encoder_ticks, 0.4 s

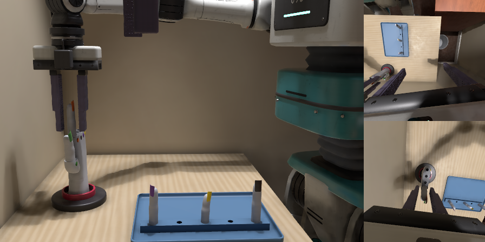R joints 96 12 -101 53 100 -86 -39, 599 -107 187, 1 1 -100, -98 19 0, 36. L joints 111 40 -85 83 -76 110 -133, 489 236 377, 0 0 -100, 0 100 0, 128. Torso joints 392. Base. Camera 538 687 351, -22 -96 -20, -98 22 1
3138,2187,904,2654,3188,1075,1603,36,3311,2504,1084,2994,1189,3302,529,128,392,0,0,2048

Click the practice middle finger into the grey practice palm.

3144,2184,908,2648,3190,1064,1600,36,3310,2504,1084,2994,1189,3302,529,128,391,0,0,2048
